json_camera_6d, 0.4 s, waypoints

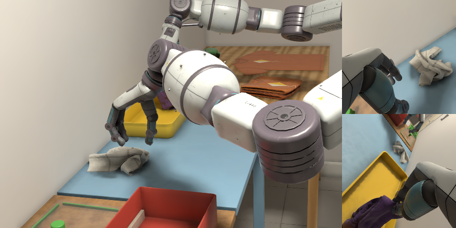R -31 -161 1930, -23 88 40, -28 34 -90, 0, tips 21 45 154, 30 64 155, 6 64 154. L -94 62 1386, 7 94 33, 95 4 -30, 51, tips 21 -22 153, 30 -94 155, 6 -94 155. Base. Camera 645, -6 -94 -33
{"right": {"position": [-0.031, -0.161, 1.930], "rotation": [0.931, 0.324, -0.171, -0.282, 0.337, -0.898], "gripper": 0.000, "thumb": [0.021, 0.045, 0.154], "index": [0.030, 0.064, 0.155], "middle": [0.006, 0.064, 0.154]}, "left": {"position": [-0.094, 0.062, 1.386], "rotation": [0.297, -0.335, 0.894, 0.953, 0.039, -0.302], "gripper": 0.051, "thumb": [0.021, -0.022, 0.153], "index": [0.030, -0.094, 0.155], "middle": [0.006, -0.094, 0.155]}, "base": [0.000, 0.000, 0.000]}

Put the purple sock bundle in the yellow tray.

{"right": {"position": [-0.043, -0.097, 1.895], "rotation": [0.930, 0.325, -0.170, -0.281, 0.335, -0.899], "gripper": 0.000, "thumb": [0.026, 0.085, 0.136], "index": [0.028, 0.037, 0.142], "middle": [0.007, 0.053, 0.148]}, "left": {"position": [-0.094, 0.063, 1.386], "rotation": [0.297, -0.335, 0.894, 0.953, 0.039, -0.302], "gripper": 0.051, "thumb": [0.021, -0.022, 0.153], "index": [0.030, -0.094, 0.155], "middle": [0.006, -0.094, 0.155]}, "base": [0.000, 0.000, 0.000]}
